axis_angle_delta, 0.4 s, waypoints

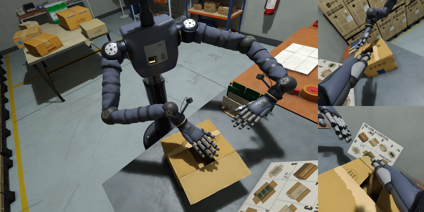R 572 15 169, 7 20 -98, 93 34 13, 30, tips 56 104 74, 27 143 97, 4 153 102, -17 144 98, -40 123 85. L 560 281 188, -14 -20 -97, -21 96 -17, 30, tips 55 -104 74, 27 -143 96, 4 -154 102, -18 -145 98, -40 -123 85. Base. Camera 925 -214 862, -69 14 -71, 34 93 -15

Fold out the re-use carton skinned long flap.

right position: -0.3 0.3 0.0; rotation: 0.54 -0.78 0.31 2.4; gripper: 2.9; thumb: 0.0 0.1 0.0; index: 0.0 0.1 0.0; middle: 0.1 -0.1 0.1; ring: 0.0 0.0 0.0; little: 0.0 0.0 0.0
left position: 0.0 0.0 -0.1; gripper: 3.0; thumb: 0.0 0.0 0.0; index: 0.0 0.0 0.0; middle: 0.0 0.1 0.1; ring: 0.0 0.0 0.0; little: 0.0 0.0 0.0
base: 0.0 0.0 0.0
